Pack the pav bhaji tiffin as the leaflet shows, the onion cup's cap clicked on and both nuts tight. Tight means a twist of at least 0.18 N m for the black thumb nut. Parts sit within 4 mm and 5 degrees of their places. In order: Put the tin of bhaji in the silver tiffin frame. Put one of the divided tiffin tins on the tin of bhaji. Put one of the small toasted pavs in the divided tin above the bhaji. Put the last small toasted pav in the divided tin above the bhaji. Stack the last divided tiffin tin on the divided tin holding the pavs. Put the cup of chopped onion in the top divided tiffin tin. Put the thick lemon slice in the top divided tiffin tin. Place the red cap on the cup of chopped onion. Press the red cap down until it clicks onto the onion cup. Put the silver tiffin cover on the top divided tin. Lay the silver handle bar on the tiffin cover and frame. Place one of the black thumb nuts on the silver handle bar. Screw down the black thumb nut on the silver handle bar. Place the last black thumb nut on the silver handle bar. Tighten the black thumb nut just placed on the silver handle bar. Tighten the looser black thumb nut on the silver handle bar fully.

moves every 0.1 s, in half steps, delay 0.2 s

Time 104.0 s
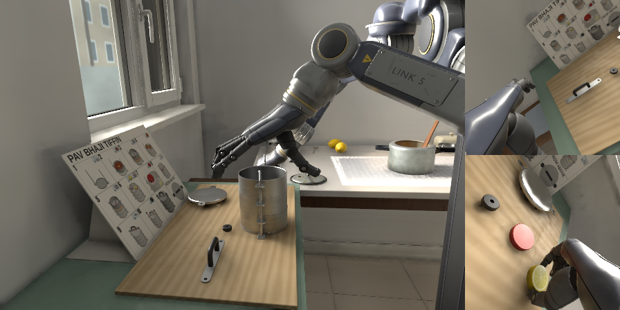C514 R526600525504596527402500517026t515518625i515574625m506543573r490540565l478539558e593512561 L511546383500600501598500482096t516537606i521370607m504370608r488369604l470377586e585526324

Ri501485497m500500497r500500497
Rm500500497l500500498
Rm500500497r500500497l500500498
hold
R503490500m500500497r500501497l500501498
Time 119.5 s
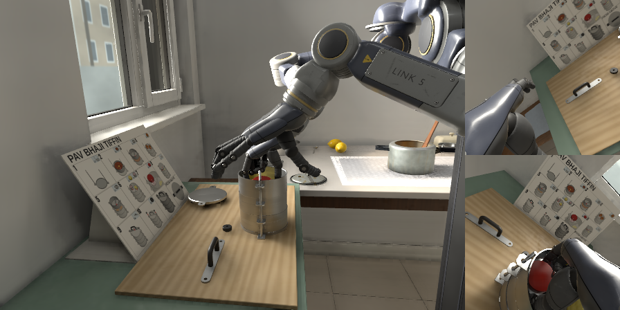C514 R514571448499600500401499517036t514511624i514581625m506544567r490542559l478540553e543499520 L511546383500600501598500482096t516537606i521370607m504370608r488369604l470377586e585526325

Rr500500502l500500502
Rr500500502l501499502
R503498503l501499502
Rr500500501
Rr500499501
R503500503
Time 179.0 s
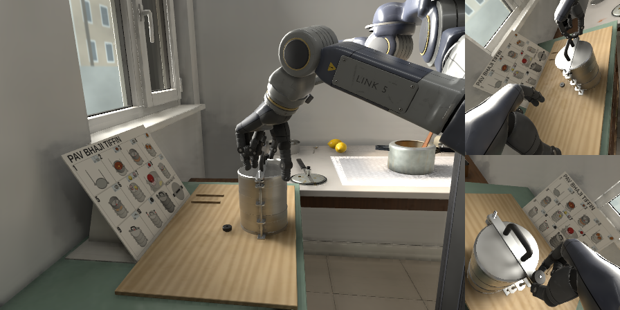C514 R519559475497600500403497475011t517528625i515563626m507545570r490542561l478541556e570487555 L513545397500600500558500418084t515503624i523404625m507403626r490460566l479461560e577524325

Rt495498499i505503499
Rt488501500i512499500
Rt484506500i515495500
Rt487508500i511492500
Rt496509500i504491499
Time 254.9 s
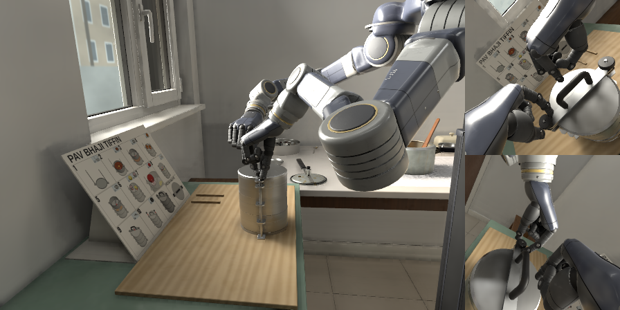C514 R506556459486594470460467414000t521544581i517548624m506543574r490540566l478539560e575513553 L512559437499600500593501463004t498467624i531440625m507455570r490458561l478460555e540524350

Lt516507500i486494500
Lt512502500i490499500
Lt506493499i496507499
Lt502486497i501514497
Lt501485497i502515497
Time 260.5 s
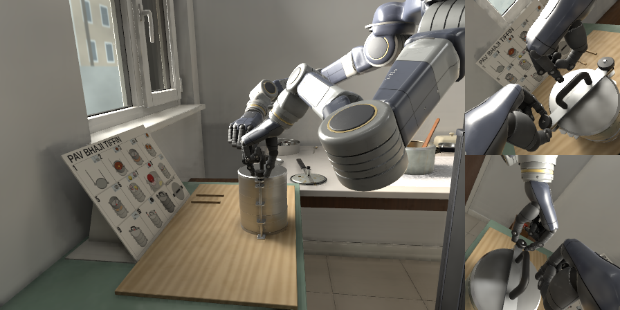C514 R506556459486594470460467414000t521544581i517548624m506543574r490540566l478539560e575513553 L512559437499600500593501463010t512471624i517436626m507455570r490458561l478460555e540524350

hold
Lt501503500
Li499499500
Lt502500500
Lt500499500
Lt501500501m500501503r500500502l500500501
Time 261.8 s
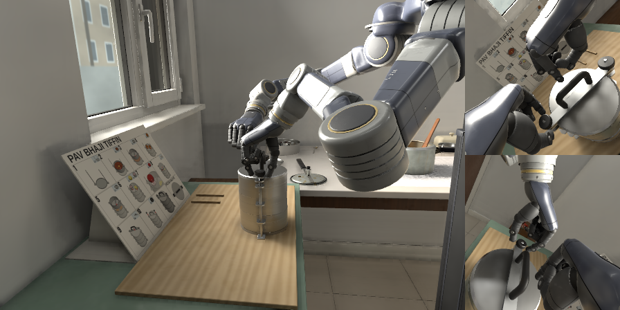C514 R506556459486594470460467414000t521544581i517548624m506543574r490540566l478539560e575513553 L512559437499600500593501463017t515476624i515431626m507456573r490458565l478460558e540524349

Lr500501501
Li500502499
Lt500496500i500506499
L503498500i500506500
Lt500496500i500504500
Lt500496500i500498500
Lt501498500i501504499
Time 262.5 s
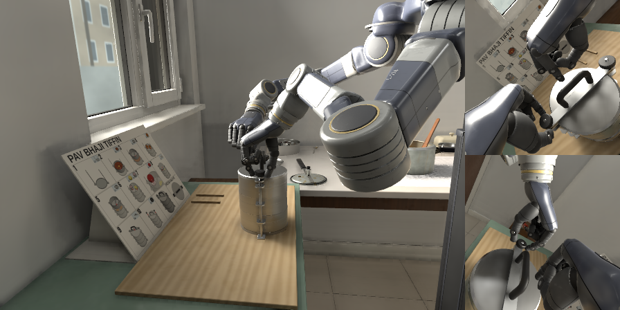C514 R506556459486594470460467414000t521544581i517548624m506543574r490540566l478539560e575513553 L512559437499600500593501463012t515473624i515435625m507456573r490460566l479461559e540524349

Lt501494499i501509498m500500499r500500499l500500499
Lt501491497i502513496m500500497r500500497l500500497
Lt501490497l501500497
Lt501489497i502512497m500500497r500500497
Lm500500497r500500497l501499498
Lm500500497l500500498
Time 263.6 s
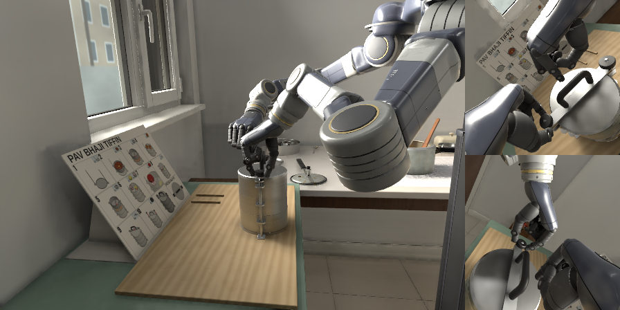C514 R506556459486594470460467414000t521544581i517548624m506543574r490540566l478539560e575513553 L512559437499600500593501463010t515471624i516436625m507456566r491460559l479460553e540524349

hold
Lm500499498r500499499l500499499
hold
hold
Lr500499499
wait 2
Li501510497m500500501r500500501l500500501
Lt500501500i500499500m500500502r500501502
Lt500505500i500495500m500500503l500501502
Lr500501502
Lt501503500i499498500m500500502r500500502l501501502
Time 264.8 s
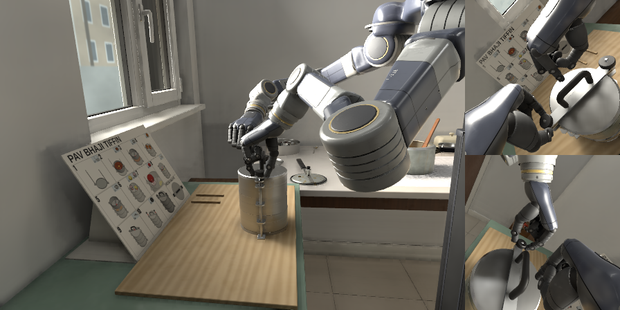C514 R506556459486594470460467414000t521544581i517548624m506543574r490540566l478539560e575513553 L512559437499600500593501463012t515472624i515434626m507455564r490459558l478459552e540524349

Lt502501500i499499500m500501502r500500502
Lr500500502l501500502
Lt501497500i500504500m500500502
Lt500490499i501510499r500500501
Lt500485497i502515497r500500501
Lt497486497i502515496
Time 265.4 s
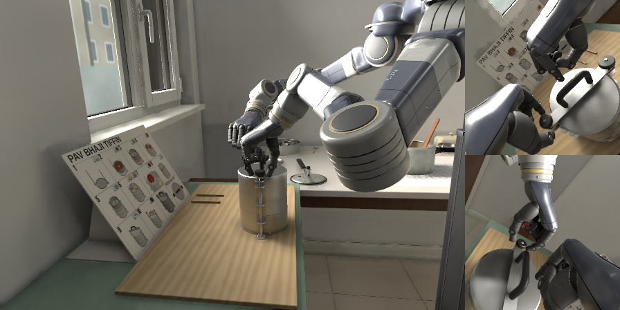C514 R506556459486594470460467414000t521544581i517548624m506543574r490540566l478539560e575513553 L512559437499600500593501463016t517475624i515432626m507456567r490459561l479460555e540524349

Ll500500501
Lt497487497i503514496m500500501
Lt497486497i505515496
Lt496485497
Lt497484496i505516495r500500501
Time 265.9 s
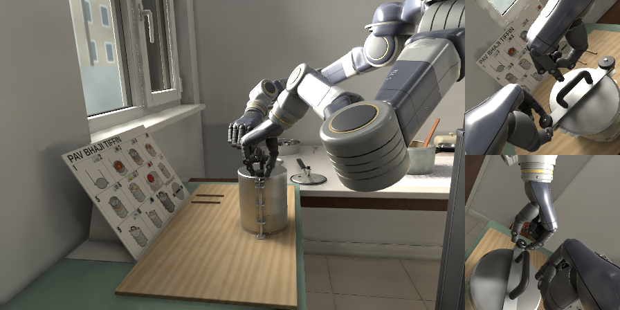C514 R506556459486594470460467414000t521544581i517548624m506543574r490540566l478539560e575513553 L512559437499600500593501463010t514471624i516436626m507456568r490459562l479460556e540524350

Lt498484496i503516495
Lt499483497i501517495
Li499517495
Lt496497500i503504500
Lt495500500i503501500
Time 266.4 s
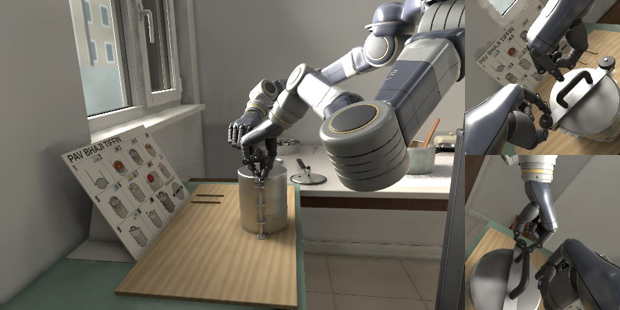C514 R506556459486594470460467414000t521544581i517548624m506543574r490540566l478539560e575513553 L512559437499600500593501463004t504466624i527439626m507456569r490459563l479460556e540524350

Lt494502500i503500500
Lt498504500i500498499
Lt506507500i495494499
Lt513509500i488492500
Lt516507500i485494500
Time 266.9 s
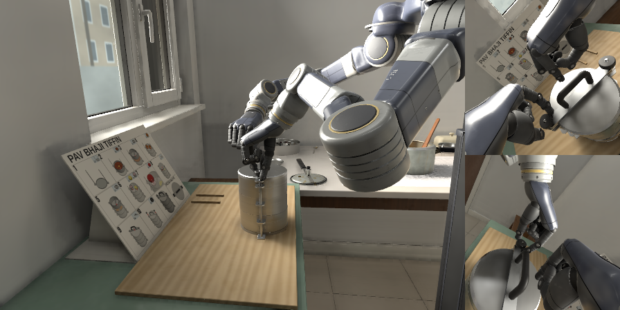C514 R506556459486594470460467414000t521544581i517548624m506543574r490540566l478539560e575513553 L512559437499600500593501463006t499468624i531439626m507456569r490459563l479460556e540524349

Lt512502499i489499500
Lt506494499i495507499
Lt502487498i500513498
Lt501485497i502515497
Lt497487497i502514496
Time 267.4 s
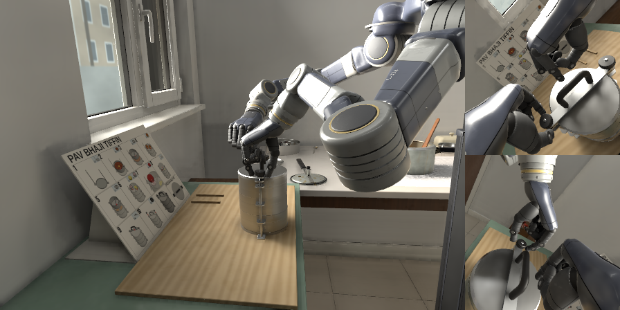C514 R506556459486594470460467414000t521544581i517548624m506543574r490540566l478539560e575513553 L512559437499600500593501463012t516472624i515435625m507456569r490459563l479460556e540524349

Li503514496
Lt496487496i504514495
Lt497486496i505515495
Lt497485497i505515496
Lt498484497i504516496
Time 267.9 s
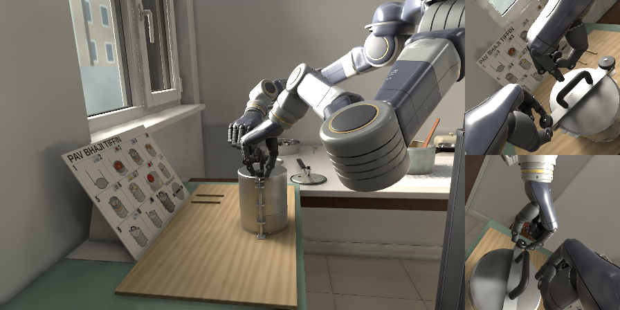C514 R506556459486594470460467414000t521544581i517548624m506543574r490540566l478539560e575513553 L512559437499600500593501463010t512471624i517436626m507456569r490459563l479460556e540524349

Lt499483498
Li500516495
Lt503485497i498516495
Lt496499500i503502500
Lt494503500i503499500
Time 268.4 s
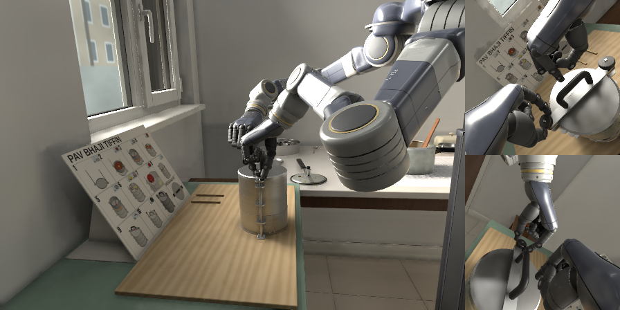C514 R506556459486594470460467414000t521544581i517548624m506543574r490540566l478539560e575513553 L512559437499600500593501463002t504465624i528440626m507456569r490459563l479460556e540524350

Lt496504500i502498500
Lt502506500i497495500
Lt510508500i490493500
Lt515508500i485493500
Lt514504499i487497499
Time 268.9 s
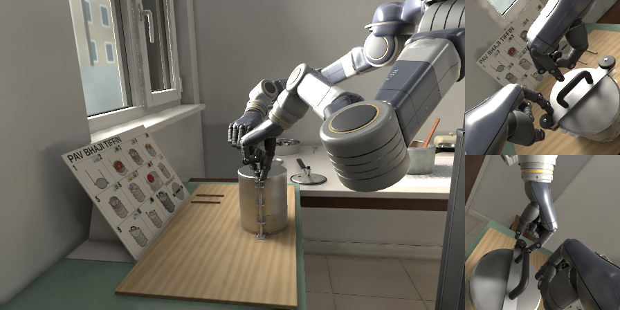C514 R506556459486594470460467414000t521544581i517548624m506543574r490540566l478539560e575513553 L512559437499600500593501463008t501469624i529437626m507456569r490459563l479460556e540524349

Lt508498499i493503499
Lt503490498i499511498
Lt501485497i502515497
Lt498487497i503514496
Lt497487497
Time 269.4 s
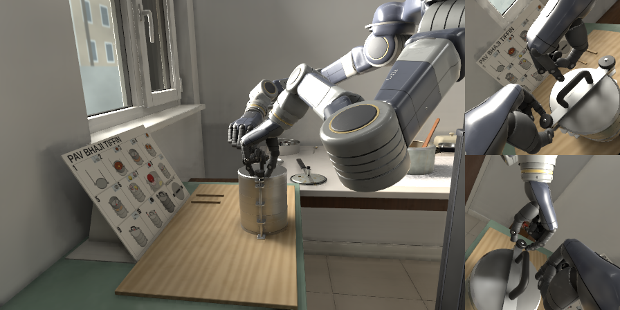C514 R506556459486594470460467414000t521544581i517548624m506543574r490540566l478539560e575513553 L512559437499600500593501463011t516471623i515435625m507456569r490459563l479460556e540524349

Lt497487497i503514496
Lt497486497i503514496
Lt497485497i504515496
Lt498484497i504515496
Lt499484497i503516496
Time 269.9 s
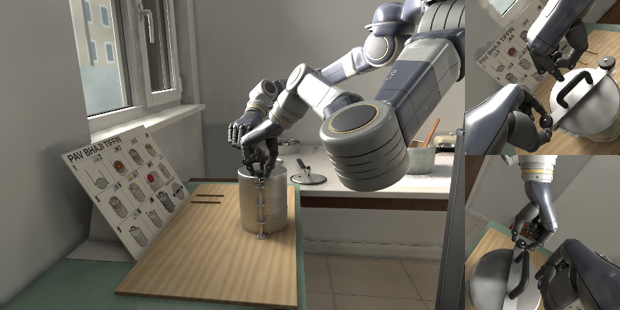C514 R506556459486594470460467414000t521544581i517548624m506543574r490540566l478539560e575513553 L512559437499600500593501463010t512470624i518436625m507456569r490459563l479460556e540524349

Lt500484497i501517495
Lt502484497
Lt496498500i503504499
Lt495501500i504501499
Lt495502500i504499500
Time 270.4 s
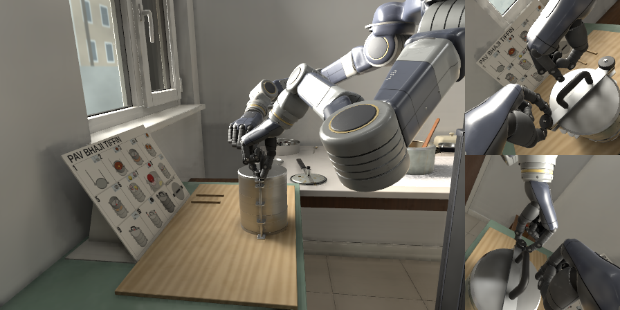C514 R506556459486594470460467414000t521544581i517548624m506543574r490540566l478539560e575513553 L512559437499600500593501463002t503465624i527440626m507456569r490459563l479460556e540524350

Lt499505500i500497500
Lt507508500i493493500
Lt514508500i487493500
Lt516506500i486495500
Lt511501500i491500500
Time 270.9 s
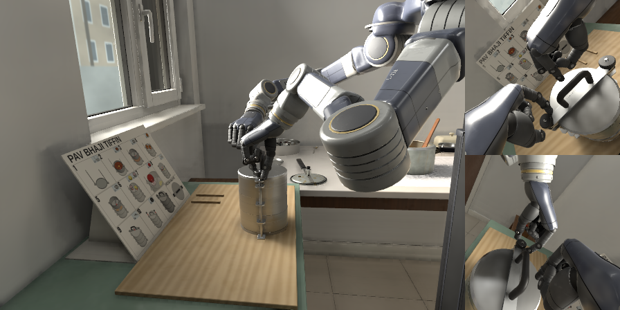C514 R506556459486594470460467414000t521544581i517548624m506543574r490540566l478539560e575513553 L512559437499600500593501463011t503471624i527435626m507456569r490459563l479460556e540524349

Lt505493499i497508499
Lt502486497i501514497
Lt501485497i502515497
Lt497487497
Lt496487497i502514496
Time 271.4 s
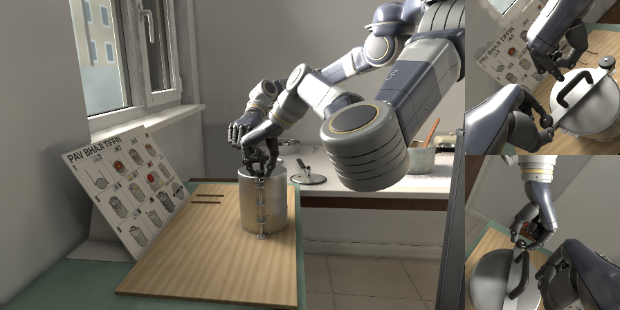C514 R506556459486594470460467414000t521544581i517548624m506543574r490540566l478539560e575513553 L512559437499600500593501463010t517471624i516436626m507456569r490459563l479460556e540524349

Lt496486496i503514495
Lt497485496i505515495
Lt497484496
Lt498483497i504516496
hold
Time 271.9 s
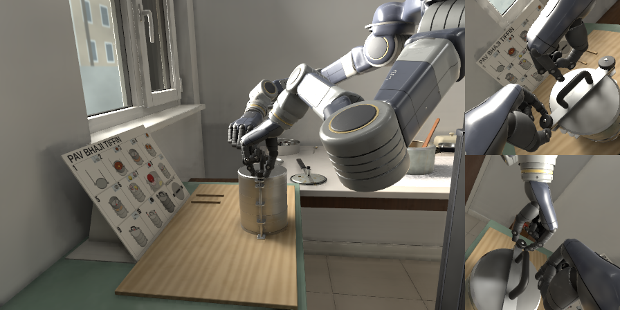C514 R506556459486594470460467414000t521544581i517548624m506543574r490540566l478539560e575513553 L512559437499600500593501463008t509469624i521437626m507456569r490459563l479460556e540524350

Lt501484498i500516496
Lt503485498i498516495
Lt495500500i503502499
Lt494503500i504499500
Lt497505500i502497500
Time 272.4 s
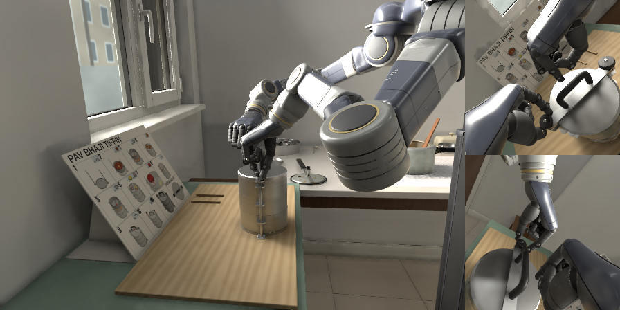C514 R506556459486594470460467414000t521544581i517548624m506543574r490540566l478539560e575513553 L512559437499600500593501463001t502464624i530441626m507456569r490459563l479460556e540524350

Lt503507500i496494500
Lt511508500i489492500
Lt516507500i485493500
Lt513503499i488498499
Lt507496499i494505499
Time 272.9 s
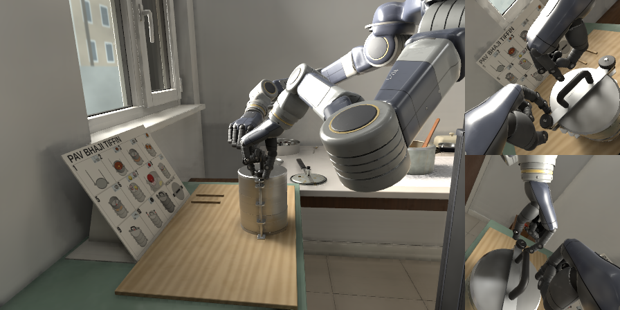C514 R506556459486594470460467414000t521544581i517548624m506543574r490540566l478539560e575513553 L512559437499600500593501463015t509474624i521432626m507456569r490459563l479460556e540524349

Lt503488498i500512498
Lt501485497i502515497
Lt498487497i502514497
Lt497487497i502514496
Lt497487497i503514496
Lt497486497i504514496
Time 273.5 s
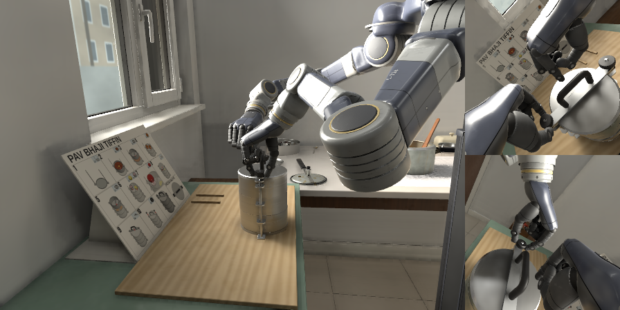C514 R506556459486594470460467414000t521544581i517548624m506543574r490540566l478539560e575513553 L512559437499600500593501463010t515471624i515436626m507456569r490459563l479460556e540524349

Lt497485497i505515496
Lt498484497i505516496
Lt499483497i504516495
Li501517495
Lt502484497
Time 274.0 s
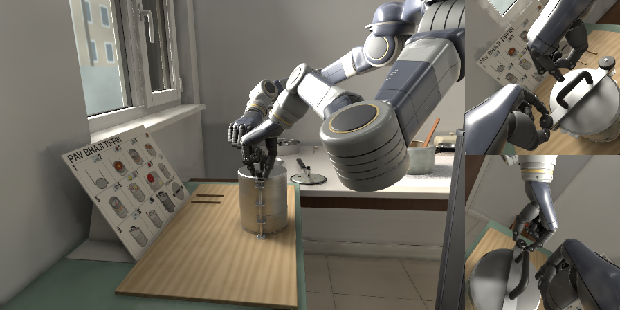C514 R506556459486594470460467414000t521544581i517548624m506543574r490540566l478539560e575513553 L512559437499600500593501463006t507468624i523437626m507456569r490459563l479460556e540524350

Lt496499500i502503500
Lt495502500i504500499
Lt496503500i504499499
Lt501506500i499496499
Lt508508500i492493500
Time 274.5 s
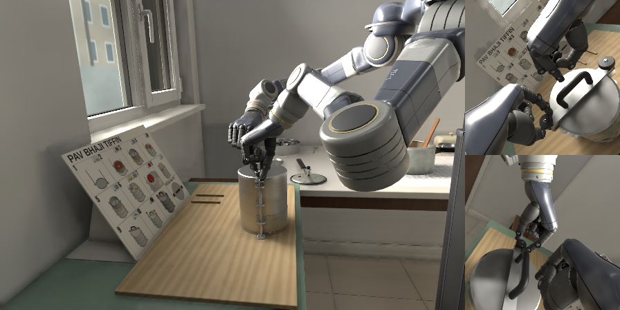C514 R506556459486594470460467414000t521544581i517548624m506543574r490540566l478539560e575513553 L512559437499600500593501463003t500466624i531440626m507456569r490459563l479460556e540524349

Lt515508500i486492500
Lt515506500i486495500
Lt510499500i492502500
Lt504491498i498510499
Lt501485497i501515497
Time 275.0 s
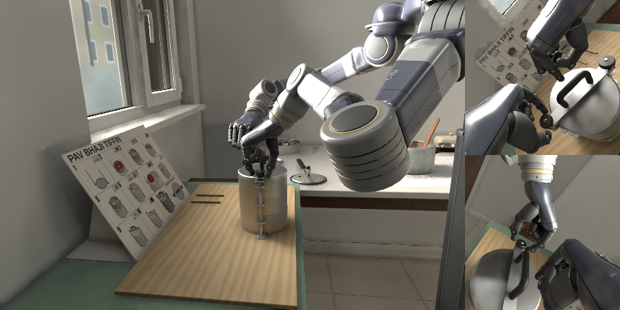C514 R506556459486594470460467414000t521544581i517548624m506543574r490540566l478539560e575513553 L512559437499600500593501463017t515475624i517431625m507456569r490459563l479460556e540524349

Lt497486497i502515497
Li502514496
Lt497487497i503514496
Lt497486496i504514495
Lt497485496i505515495
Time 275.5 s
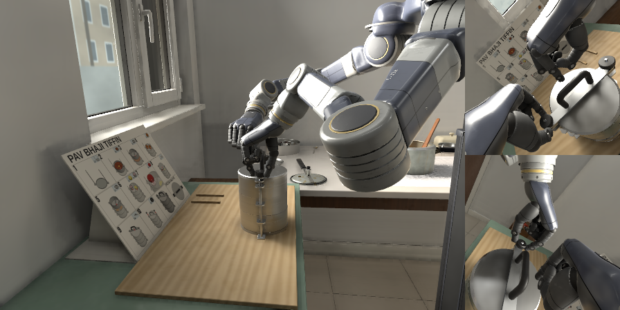C514 R506556459486594470460467414000t521544581i517548624m506543574r490540566l478539560e575513553 L512559437499600500593501463010t514471624i516436626m507456569r490459563l479460556e540524349

Lt497484497i504515496
Lt498483497i503516496
Li501516496
Lt502484497i500516495
Lt497498500i503504499
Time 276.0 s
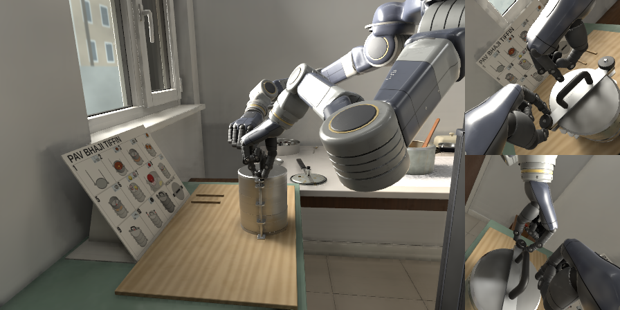C514 R506556459486594470460467414000t521544581i517548624m506543574r490540566l478539560e575513553 L512559437499600500593501463005t505467624i525438626m507456569r490459563l479460556e540524350

Lt495501500i503501499
L501500498t495502500i504499500
Lt498504500i501497500
Lt505507500i495494500
Lt513508500i488492500
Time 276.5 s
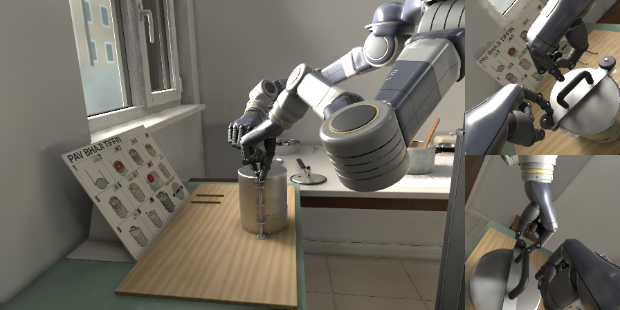C514 R506556459486594470460467414000t521544581i517548624m506543574r490540566l478539560e575513553 L512559437499600500593501463005t498467624i532439626m507456569r490459563l479460556e540524349

Lt516507500i485494500
Lt512502500i489499500
Lt506494499i495506499
Lt502487497i500513497
Lt501485497i502515497
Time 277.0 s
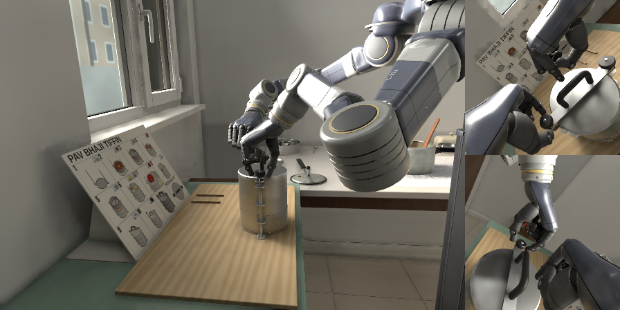C514 R506556459486594470460467414000t521544581i517548624m506543574r490540566l478539560e575513553 L512559437499600500593501463014t516473624i515434626m507456569r490459563l479460556e540524349

Lt497487497i502514497
Lt497487497i503514496
Lt497486497i504514496
Lt497485496i505514495
Lt497484496i504515495
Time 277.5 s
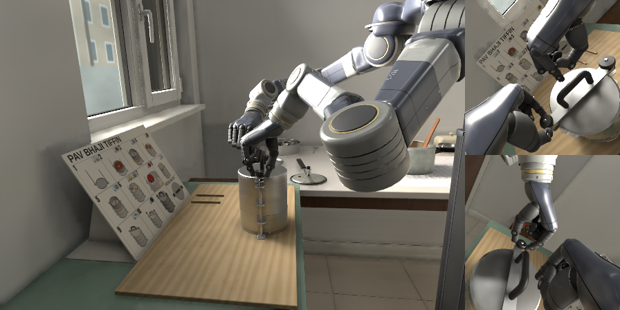C514 R506556459486594470460467414000t521544581i517548624m506543574r490540566l478539560e575513553 L512559437499600500593501463010t513471624i517436626m507456569r490459563l479460556e540524349

Lt498484497i503515496
Lt500483498i502516496
Li501516496
Lt503484497i499516495
Lt496499500i503502500
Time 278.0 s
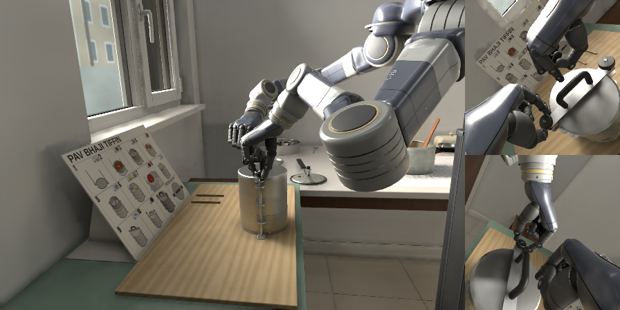C514 R506556459486594470460467414000t521544581i517548624m506543574r490540566l478539560e575513553 L512559437499600500593501463003t504466624i527439626m507456569r490459563l479460556e540524350

Lt495503500i504499499
Lt496504500i502498499
Lt502506500i498495500
Lt510508500i491492500
Lt515508500i485493500
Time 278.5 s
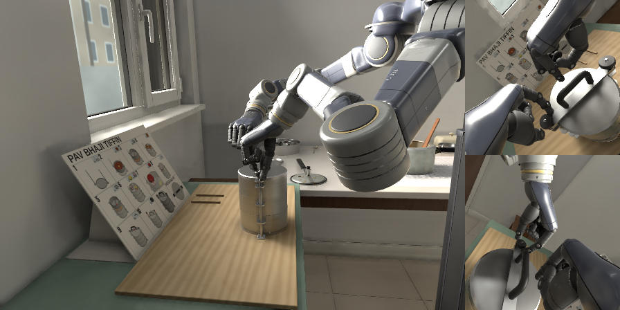C514 R506556459486594470460467414000t521544581i517548624m506543574r490540566l478539560e575513553 L512559437499600500593501463006t499468624i531438625m507456569r490459563l479460556e540524349

Lt514504500i487497500
Lt508498499i493503499
Lt504490498i499511498
Lt502485497i502515497
Lt498486497i502514497
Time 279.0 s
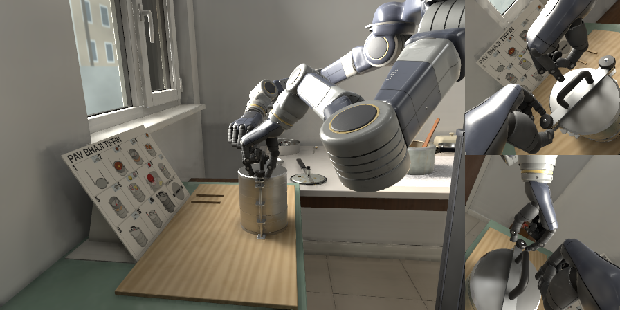C514 R506556459486594470460467414000t521544581i517548624m506543574r490540566l478539560e575513553 L512559437499600500593501463012t516472624i515435625m507456569r490459563l479460556e540524349

hold
Lt497487496i503514496
Lt497486497i504514496
Lt497485497i505515496
Lt498484497i505515496
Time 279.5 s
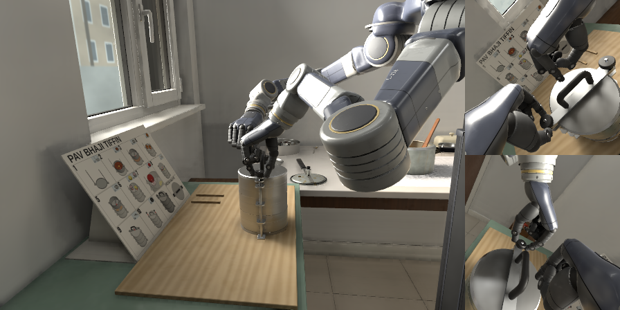C514 R506556459486594470460467414000t521544581i517548624m506543574r490540566l478539560e575513553 L512559437499600500593501463010t512471624i517436626m507456569r490459563l479460556e540524349

Lt499483497i503516496
Lt500483497i501516495
Li499516495
Lt497498500i503503499
Lt496502500i504500500
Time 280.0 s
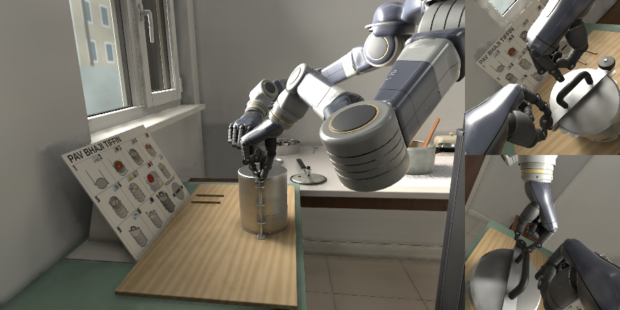C514 R506556459486594470460467414000t521544581i517548624m506543574r490540566l478539560e575513553 L512559437499600500593501463002t503465624i528440626m507456569r490459563l479460556e540524350

Lt495503500i503498500
Lt499505500i500496500
Lt506508500i493493500
Lt514508500i487492500
Lt516506500i485495500
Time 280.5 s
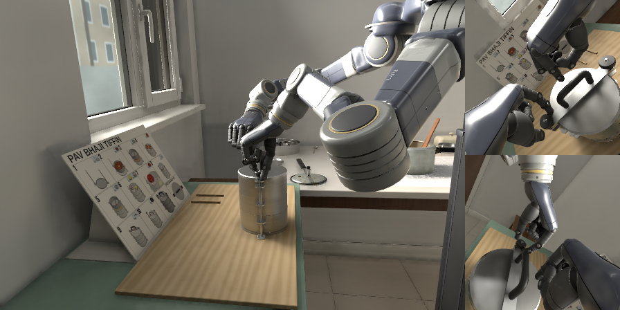C514 R506556459486594470460467414000t521544581i517548624m506543574r490540566l478539560e575513553 L512559437499600500593501463009t501470624i529436626m507456569r490459563l479460556e540524349

Lt511500500i490500500
Lt505493499i497508499
Lt502486497i502515497
Lt501485496i502515496
Lt498487497i502514496
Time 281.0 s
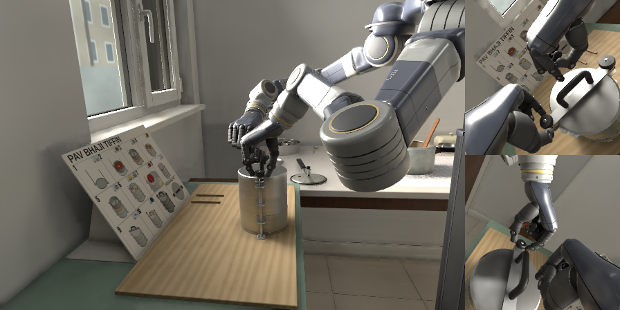C514 R506556459486594470460467414000t521544581i517548624m506543574r490540566l478539560e575513553 L512559437499600500593501463011t516472624i515435626m507456569r490459563l479460556e540524349

Lt497487497
Lt497486497i504514496
Lt497485497i505514496
Lt497484497i505515496
Lt498484497i503516496
